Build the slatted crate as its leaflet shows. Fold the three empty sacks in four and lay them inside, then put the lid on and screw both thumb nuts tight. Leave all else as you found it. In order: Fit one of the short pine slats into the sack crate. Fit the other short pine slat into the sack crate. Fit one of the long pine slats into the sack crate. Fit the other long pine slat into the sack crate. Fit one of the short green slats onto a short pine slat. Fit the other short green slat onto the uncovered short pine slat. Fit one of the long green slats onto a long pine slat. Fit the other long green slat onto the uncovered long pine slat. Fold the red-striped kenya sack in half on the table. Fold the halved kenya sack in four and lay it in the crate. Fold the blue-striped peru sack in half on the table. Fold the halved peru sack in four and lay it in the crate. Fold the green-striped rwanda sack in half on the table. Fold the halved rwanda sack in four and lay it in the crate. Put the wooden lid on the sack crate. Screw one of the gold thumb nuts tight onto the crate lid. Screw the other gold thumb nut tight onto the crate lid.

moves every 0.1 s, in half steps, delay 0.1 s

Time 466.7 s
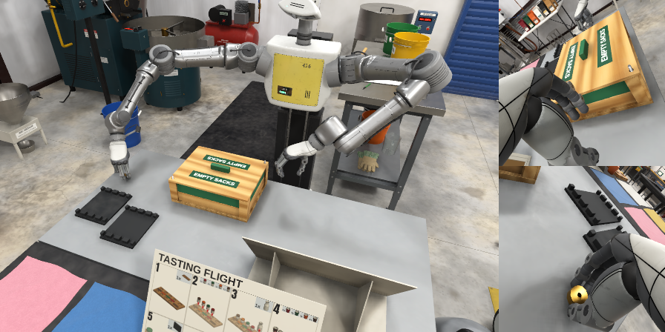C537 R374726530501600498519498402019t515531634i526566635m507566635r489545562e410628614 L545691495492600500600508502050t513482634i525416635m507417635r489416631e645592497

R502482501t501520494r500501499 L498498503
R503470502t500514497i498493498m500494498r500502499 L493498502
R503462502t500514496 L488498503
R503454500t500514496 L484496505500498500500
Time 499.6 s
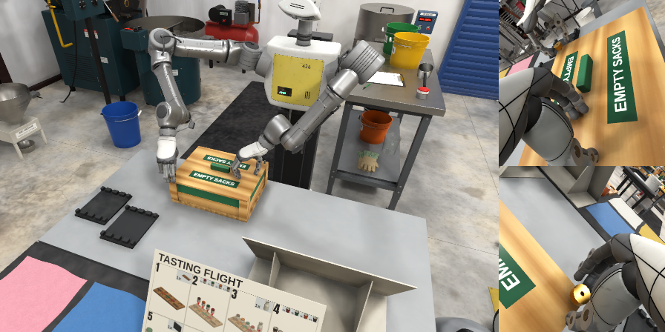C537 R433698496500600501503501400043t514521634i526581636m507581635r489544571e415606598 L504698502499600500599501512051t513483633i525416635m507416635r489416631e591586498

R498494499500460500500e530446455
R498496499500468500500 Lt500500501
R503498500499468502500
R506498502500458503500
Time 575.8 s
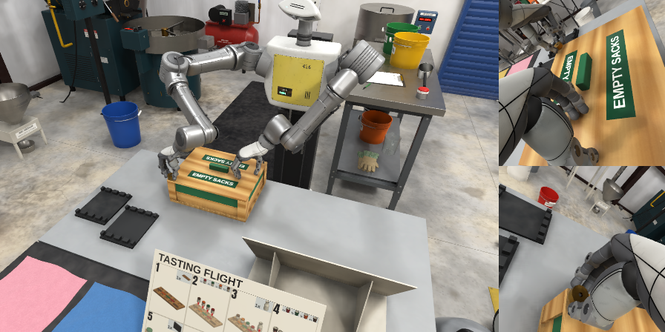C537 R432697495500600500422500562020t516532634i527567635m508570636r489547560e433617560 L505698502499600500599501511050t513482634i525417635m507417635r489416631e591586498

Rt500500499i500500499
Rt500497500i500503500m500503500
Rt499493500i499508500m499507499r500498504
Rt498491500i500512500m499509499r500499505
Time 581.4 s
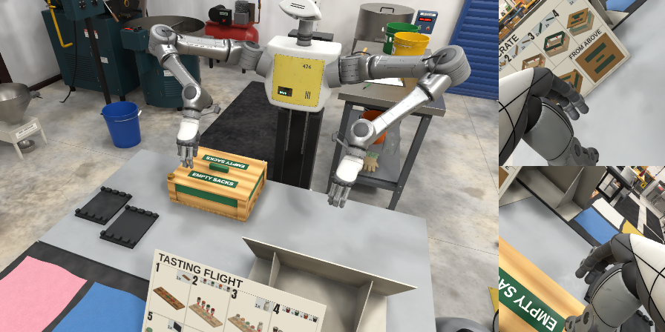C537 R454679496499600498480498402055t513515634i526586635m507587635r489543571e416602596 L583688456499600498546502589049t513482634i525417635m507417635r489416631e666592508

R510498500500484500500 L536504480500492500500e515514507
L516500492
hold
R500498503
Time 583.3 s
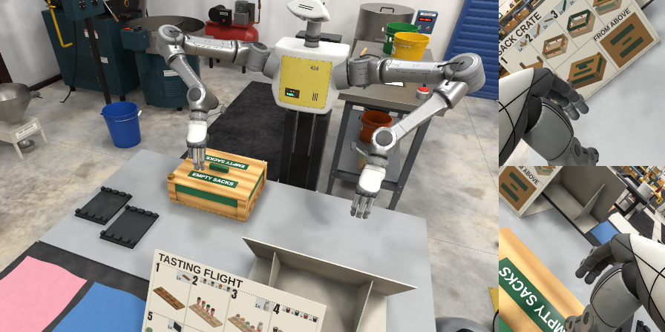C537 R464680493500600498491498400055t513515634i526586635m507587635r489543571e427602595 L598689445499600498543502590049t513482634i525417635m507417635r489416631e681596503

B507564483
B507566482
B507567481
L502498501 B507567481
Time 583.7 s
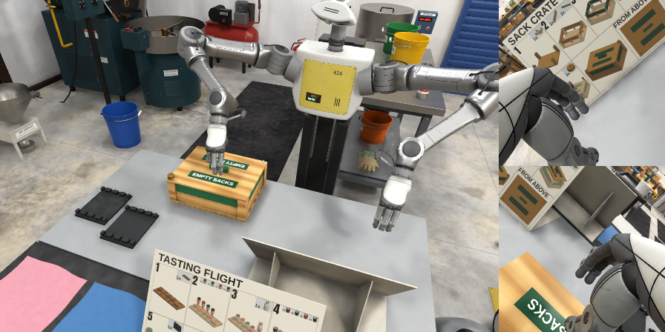C537 R480680487500600498486498401055t513515634i526586635m507587635r489543571e449602590 L611689433499600499547502588049t513482634i525417635m507417635r489416631e698596485

B507564483
B507558484
B506551486
B504543488
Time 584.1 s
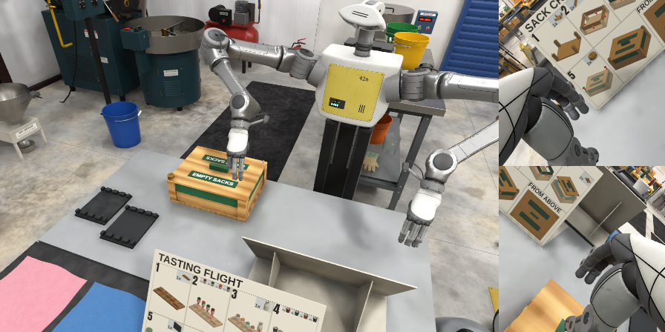C537 R498679480499600498481498402055t513515634i526586635m507587635r489543571e472602584 L626689418499600499551502586049t513482634i525417635m507417635r489416631e715596467

B503533491
B502522494
B501510497
hold
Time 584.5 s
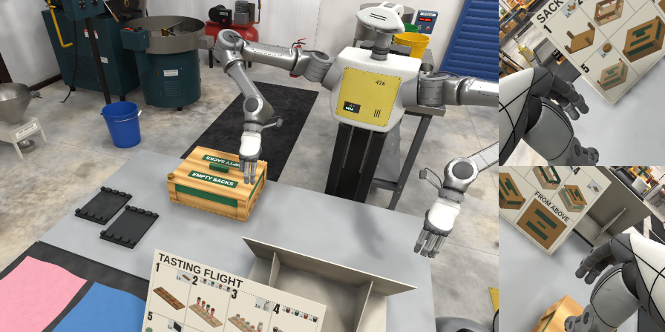C537 R509679474499600498478498403055t513515634i526586635m507587635r489543571e484602581 L635689409499600499554502584049t513482634i525417635m507417635r489416631e724596456

hold
hold
hold
hold
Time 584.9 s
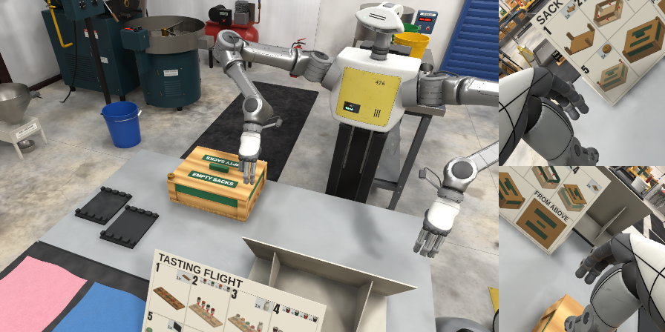C537 R508680475500600498478498403055t513515634i526586635m507587635r489543571e484602581 L634689409499600499554502584049t513482634i525417635m507417635r489416631e724596456

hold
hold
hold
Li500499500m500499500
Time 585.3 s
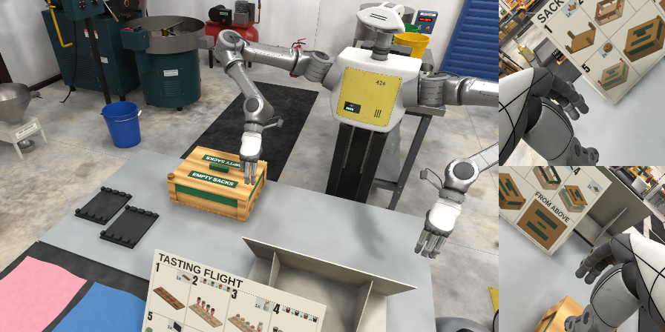C537 R509679474499600498478498403055t513515634i526586635m507587635r489543571e484602581 L635689408499600499554502584049t513482634i525417635m507417635r489416631e724596456

Lt499505501i500493502m500496501r500504499
Lt497515501i500483502m500488501r499519490
Lt496523500i500480501m500479501r500539466
Lt497522498i500483498m500476499r501535449
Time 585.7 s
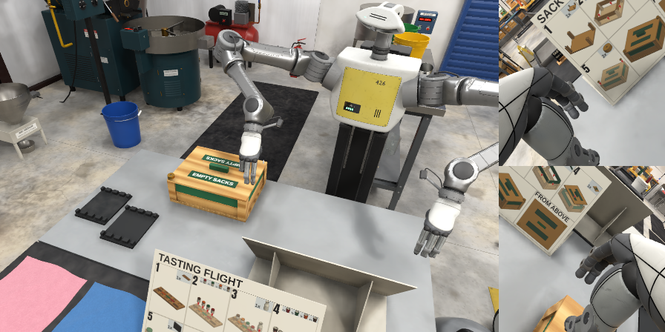C537 R509679475499600498478498403055t513515634i526586635m507587635r489543571e484602581 L635689409499600499554502584062t512488635i525408637m507412636r488423628e724596456

Li500488498m500483499r502519458
Li500493498r501503475
Li500496499
Lt500501500r500499495
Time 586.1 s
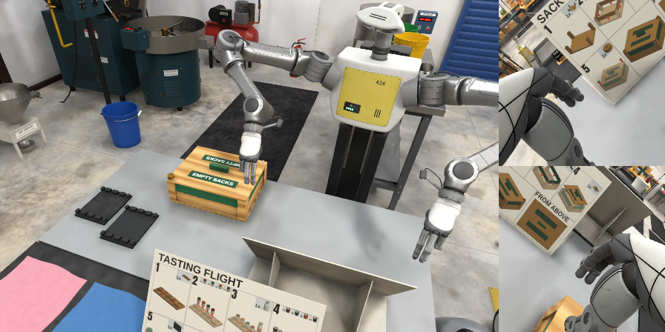C537 R509679475499600498478498403055t513515634i526586635m507587635r489543571e484602581 L635689409499600499554502584104t509509633i526389635m507388635r489457576e724596456

L500500497t501495501i500504501m500503500
L498504486t501491501i500508501m500506500
L496512466t502489501i500511501m500509500
L490522441t502490500i500511500m500510500
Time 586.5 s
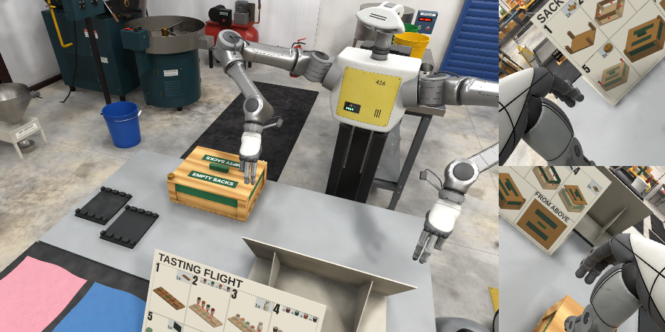C537 R509679475499600498478498403055t513515634i526586635m507587635r489543571e484602581 L634690408499600499554502584101t509507634i525390635m507389635r489456571e723597455

L486528423t502491500i500509500m500511500
L483530414t502491500i500509500m500511500e439518468
L484532409497502500500t502490500i500509500m500511500
L484532409497502500500t502491500i500509500m500511500
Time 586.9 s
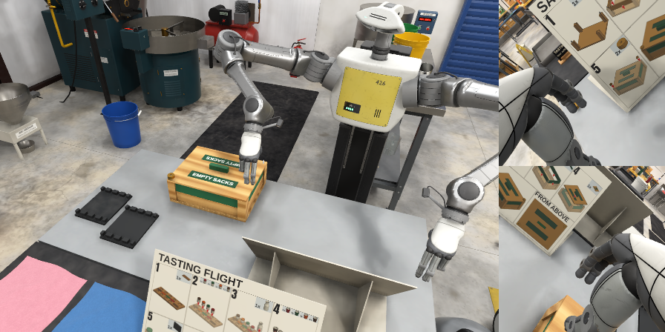C537 R509680475499600498478498403055t513515634i526586635m507587635r489543571e484602581 L632695395499600499554501584075t511494634i525404636m507402635r489456571e714600450

L486532413t500498500i500499500m500502500
L485532418t501484498i500507499m500509498r500500498e434540474
L485534428t500501500i500503500m500502500r500501500e440552476
L484534439t500499500m500502500r500500501e445554480
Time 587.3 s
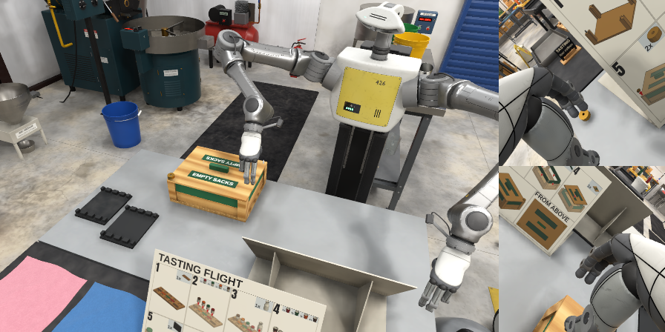C537 R509679475499600498478498403055t513515634i526586635m507587635r489543571e484602581 L628703373499600499555501583055t513483634i525412636m507413635r489456571e700605444

L485534451t499505501r500500501e445546486
L486534456t500501500e443548486
L486534459i500500499e445550490
L485534461e448558492
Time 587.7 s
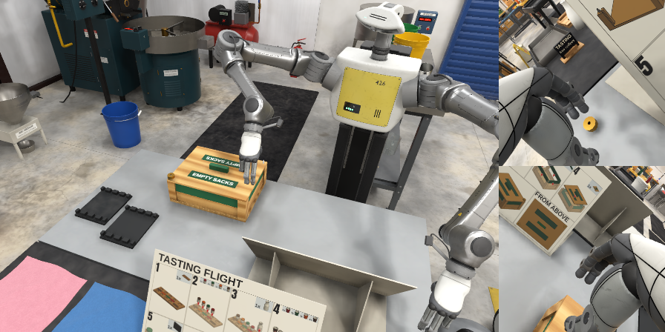C537 R509680475499600498478498403055t513515634i526586635m507587635r489543571e484602581 L625711362499600499555501583052t513483634i525415636m507415635r489457571e689614441

L487528465e455558496
L493522477
L497512488
L498504496
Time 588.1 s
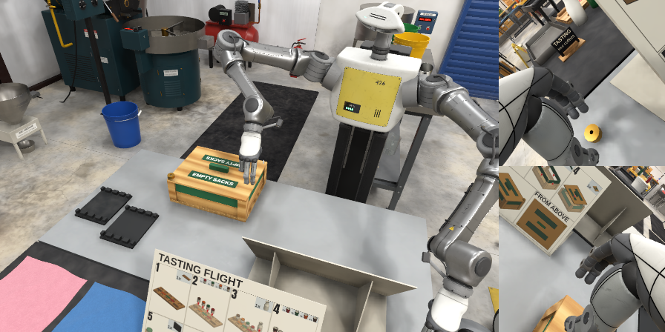C537 R508680474499600498478498403055t513515634i526586635m507587635r489543571e484602581 L622717354499600499555501583052t513483634i525415635m507415635r489457571e681624440

hold
hold
hold
hold
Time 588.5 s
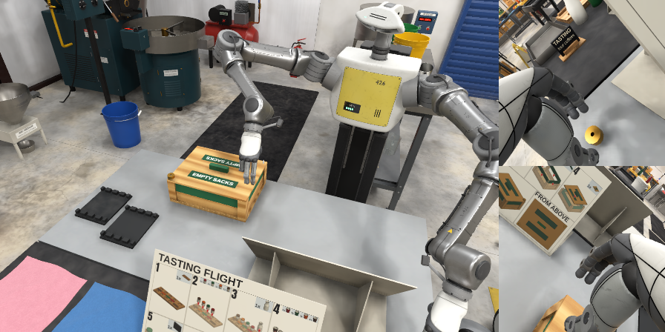C537 R509679475499600498478498403055t513515634i526586635m507587635r489543571e484602581 L622718353499600498555502583052t513483634i525415635m507415635r489457571e680626440

hold
L501496508
hold
L502496507
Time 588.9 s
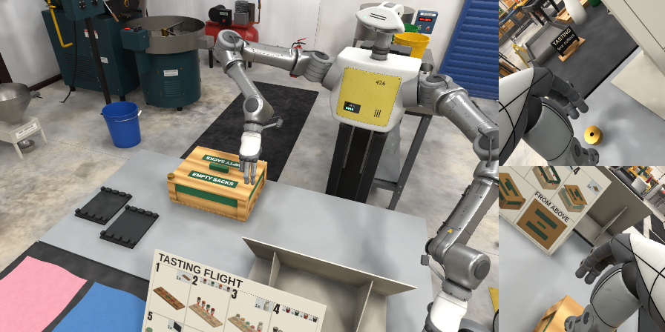C537 R509679475499600498478498403055t513515634i526586635m507587635r489543571e484602581 L621718353499600498555502583052t513483634i525415635m507415635r489457571e680625440

hold
hold
L502502504
L502506501
L501512498
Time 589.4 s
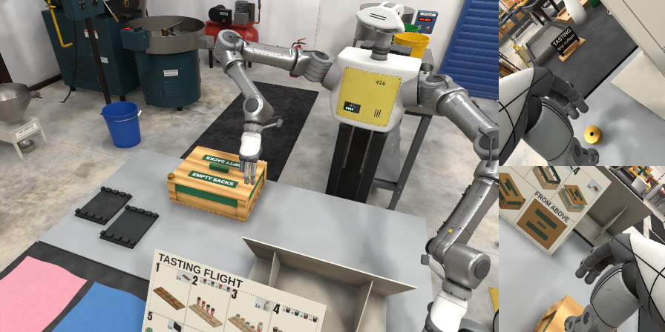C537 R509679475499600498478498403055t513515634i526586635m507587635r489543571e484602581 L622718353499600498555502583052t513483634i525415635m507415635r489457571e680625440

L501516498
L502520501
L502518501
L502514501
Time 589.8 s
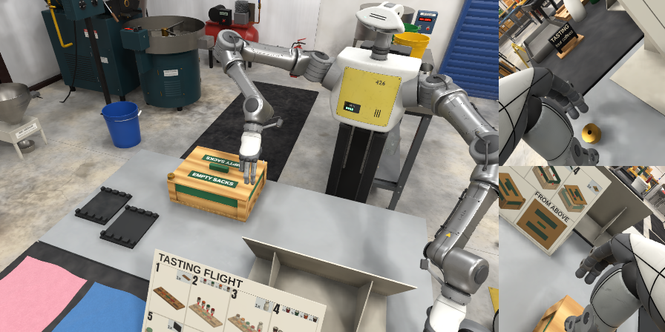C537 R509680475499600498478498403055t513515634i526586635m507587635r489543571e484602581 L622722352499600499555502583052t513483634i525415635m507415635r489457571e679629440

L502514504
L501510506
L501504506
hold
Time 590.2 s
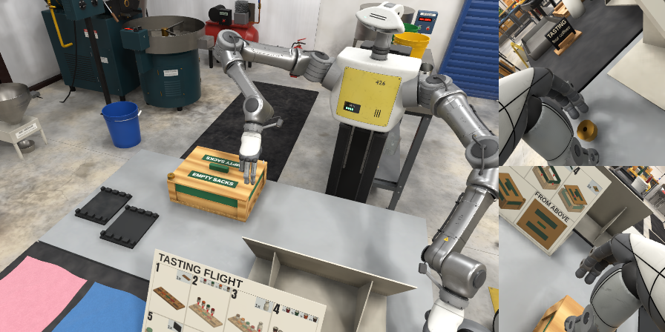C537 R509679475499600498478498403055t513515634i526586635m507587635r489543571e484602581 L622725352499600499555502583052t513483634i525415635m507415635r489457571e677633440

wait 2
Lt501497500i500503500m500503500
Lt501493500i500507500m500507500
Lt502490500i500510500m500510500
Lt502489500i500511500m500511500
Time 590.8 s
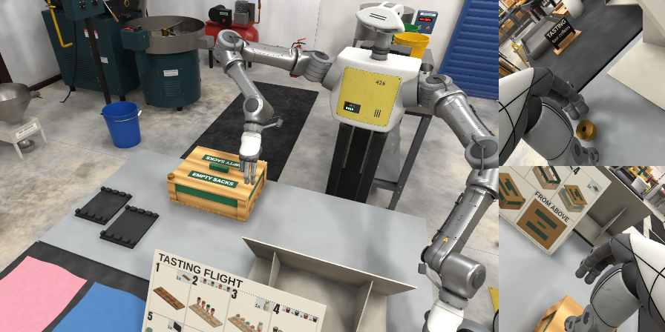C537 R509679475499600498478498403055t513515634i526586635m507587635r489543571e484602581 L622726352499600498555502583046t514480634i525418635m507418635r489457571e677633440

Lt502490500i500510500m500511500
Lt500499500i500501500m500501500
Lt500495499i500502500m500503499r500500499
Lt501488497i499506499m500506498r500500497
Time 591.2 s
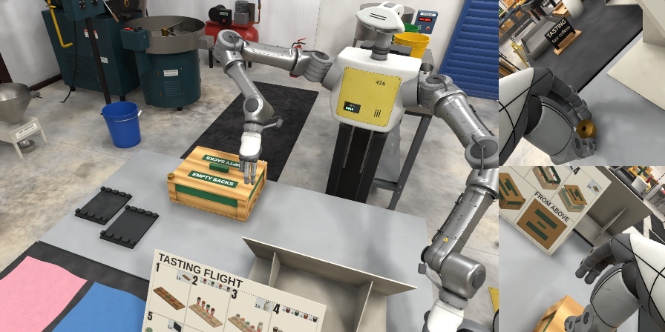C537 R509679475499600498478498403055t513515634i526586635m507587635r489543571e484602581 L622726352499600498555502583024t515469634i525430635m507430635r489457571e677633440

Lt502480494i499511497m500510496r500500497
Lt501483495r500500497
Lt501483494i499510497m499508497r500500497
Lt501483495r500500497
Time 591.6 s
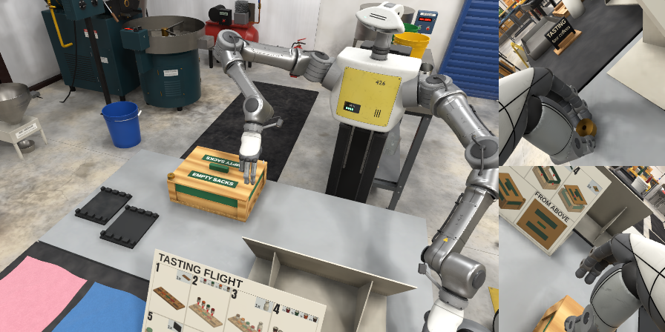C537 R509679475499600498478498403055t513515634i526586635m507587635r489543571e484602581 L622726352499600498555502583019t516467633i526431635m507432634r489456568e677633440

Lt501483495r500500497
Lt501483495r500499497
Lt501483495m500507498r500499497
Lt501483495r500499497
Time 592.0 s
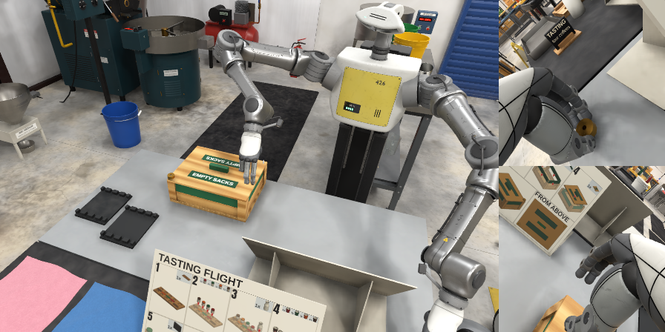C537 R509679475499600498478498403055t513515634i526586635m507587635r489543571e484602581 L622726352499600498555502583019t516466634i526431635m506433634r489456564e677633440

L501492506t501483494
L502484507t501483494r500499498
L505476506t501483494
L506470515t501483495r500498499
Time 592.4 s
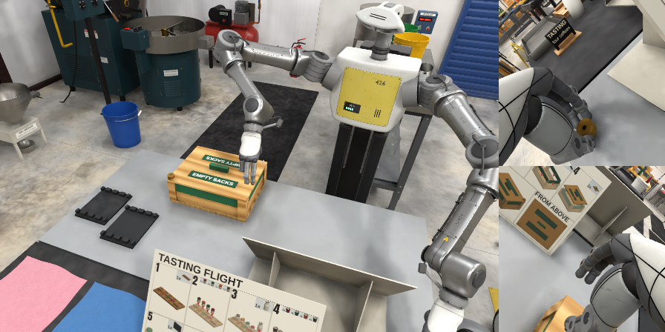C537 R509680475499600498478498403055t513515634i526586635m507587635r489543571e484602581 L622724352499600498555502583019t516466633i526431635m506433635r489455561e678632440

L508464532t501483495
L514458551500498500500t501483495e560454504
L519454573502496501500t501483495
L524450587502496501500t501483495
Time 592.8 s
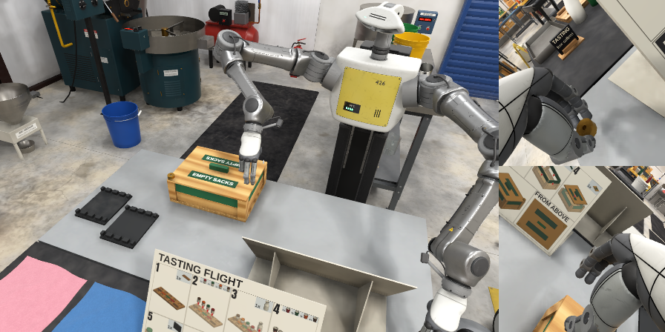C537 R508680475500600498478498403055t513515634i526586635m507587635r489543571e484602581 L623718357500600498555502584019t516466634i526431635m506433635r489453560e686623440

L524448590502496501500t501483494
L519450586502492501500t501483494
L510454581502486501500t500483494
L499460573503480500500t500483495
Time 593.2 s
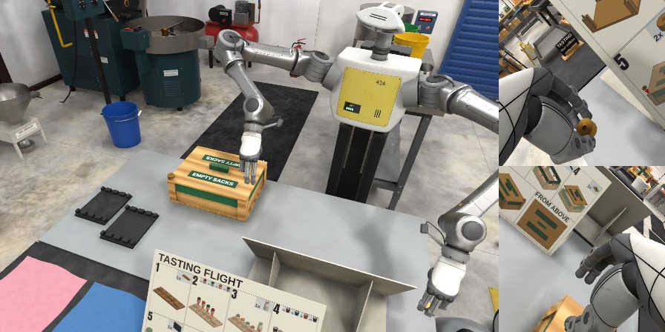C537 R509679475499600498478498403055t513515634i526586635m507587635r489543571e484602581 L627708372499600497552503585019t516466633i526431635m506433635r489453560e706616444

L490464565503472500500t500483495e506478505
L482466562503466500500t500483495e488480499
L479468560501464498500t500483495e481484495
L479468560501462498500t500483495e471486492
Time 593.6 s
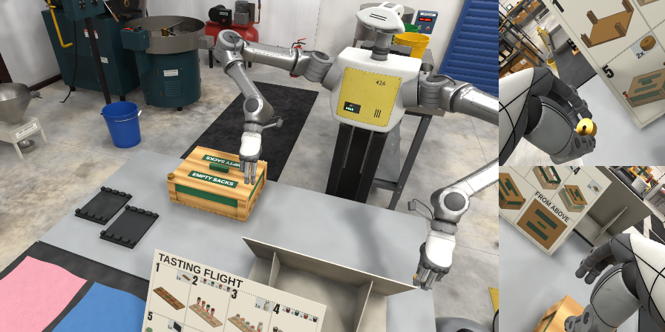C537 R509679475499600498478498403055t513515634i526586635m507587635r489543571e484602581 L626699388499600498534503594019t516466634i526431635m506433635r489453560e711612446

L480470558501462498500t500483494e466486491
L480470558501462498500t500483494e462486491
L477468558501462498500t500483494e457486490
L479468560501462498500t500483495i498510497e452484490
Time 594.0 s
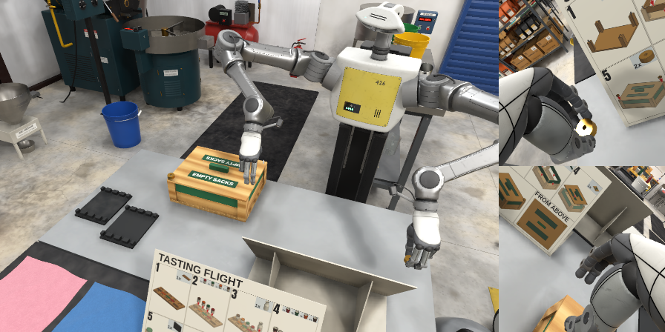C537 R509680475499600498478498403055t513515634i526586635m507587635r489543571e484602581 L622694398499600497510503599019t516466634i526431635m506433635r489453560e706609445

L479470560501464498500t500483495e449484491
L479470557501464498500t500483495e446484491
L480470555501464498500t500483495e445482493
L483474548501470498500t500483494
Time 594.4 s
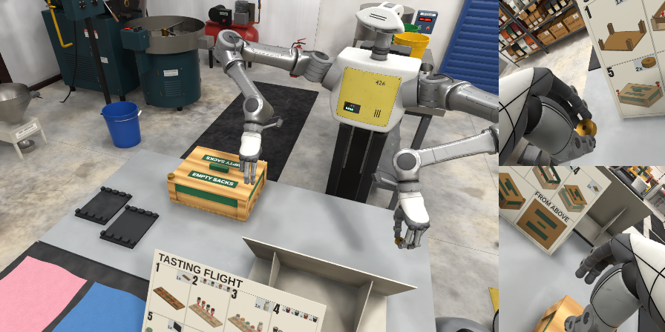C537 R508679475499600498478498403055t513515634i526586635m507587635r489543571e484602581 L617687412500600497480503598019t516466634i526431635m506433635r489453560e697605444

L489482534502478497500t500483494
L494490521502488497500t500483494
L500496510t500483495
L502498504t500484495
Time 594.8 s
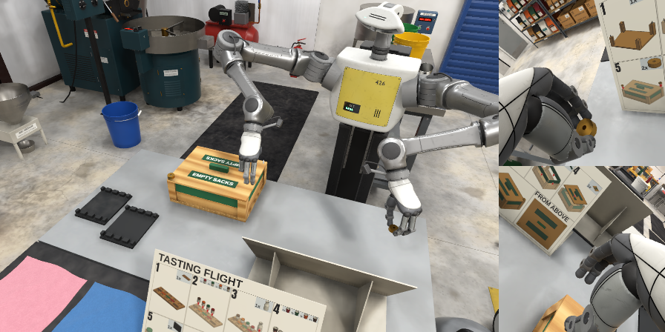C537 R508680475499600498478498403055t513515634i526586635m507587635r489543571e484602581 L615683419501600498464502593019t516466633i526430635m506433635r489453560e690603443

Lt500484495
Lt500483495
Lt500483495
Lt499483495
L501500498t499483495
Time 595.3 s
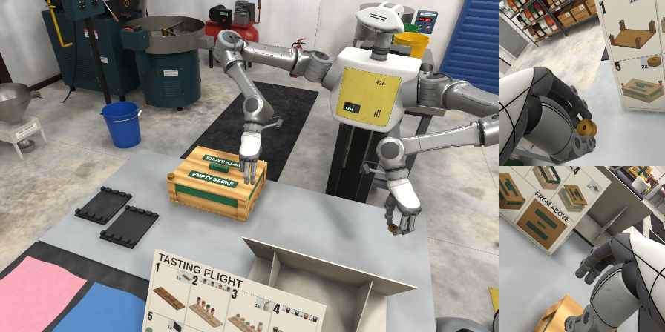C537 R508680475499600498478498403055t513515634i526586635m507587635r489543571e484602581 L615683419501600498464502593019t516466634i526431635m506433635r489453560e689603443

Lt499483494
Lt499483494
Lt499483494
Lt499484495
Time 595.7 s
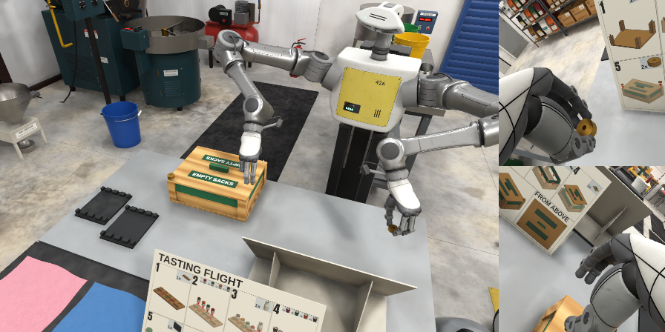C537 R508680475499600498478498403055t513515634i526586635m507587635r489543571e484602581 L614683419501600498464502593019t516466633i526431635m506433635r489453560e689603443

Lt499484495
Lt499484495 B499497501
Lt499483495 B497491502
L500496503500498500500t499484495 B495483503
Lt499483495 B493477504
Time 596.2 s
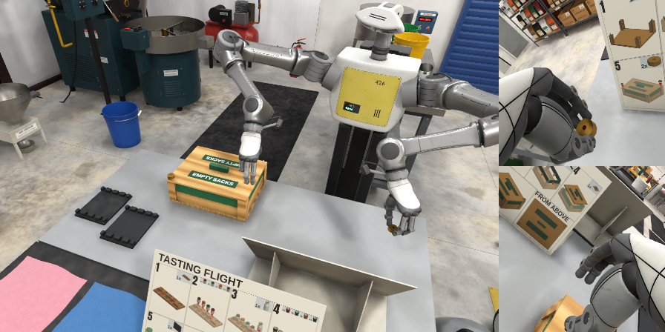C537 R508679475499600498478498402055t513515634i526586635m507587635r489543571e483602581 L614683419501600498464502593019t516466634i526431635m506433635r489453560e689603444

Lt499483495 B491470505
L499498504t499483495 B489464506
Lt499483495 B488458507
Lt499483494 B486453508
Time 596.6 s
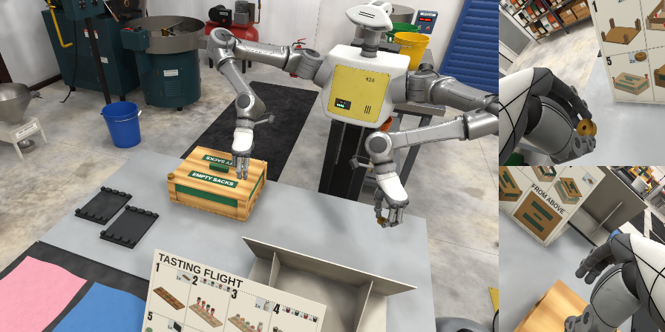C537 R502679481499600498479498402055t513515634i526586635m507587635r489543571e475602588 L609683427501600498462502593019t516466634i526431635m506433635r489453560e682603454

Lt499483494 B485448509
Lt499483494 B483444510
Lt498484495 B482439511
Lt498484495 B481436511
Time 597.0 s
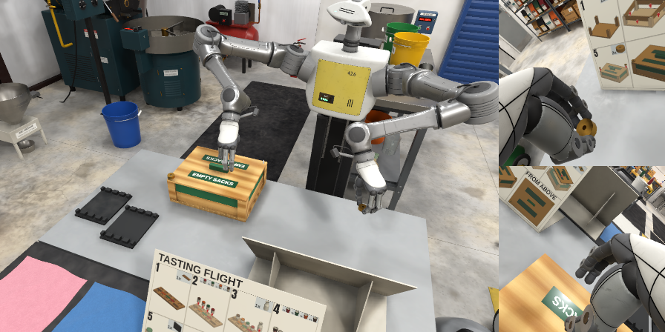C537 R489679493499600498481498402055t513515634i526586635m507587635r489543571e459602600 L598683441501600498460502592019t516466634i526431635m506433635r489453560e669603471

Lt498484495 B481433512
Lt498484495 B480431512
Lt498484495 B479429512
Lt498484495 B479428512
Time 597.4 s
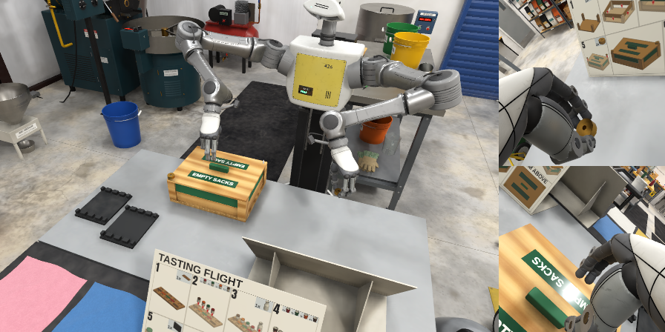C537 R470679510500600498485498401055t513515634i526586635m507587635r489543571e437602614 L580683462501600498456502590019t516466634i526431635m506433635r489453560e652603493

Lt498484495 B479428513
Lt498484495 B479428513
Lt498484495 B480430512
L502500507499500502500t498484495 B482428516
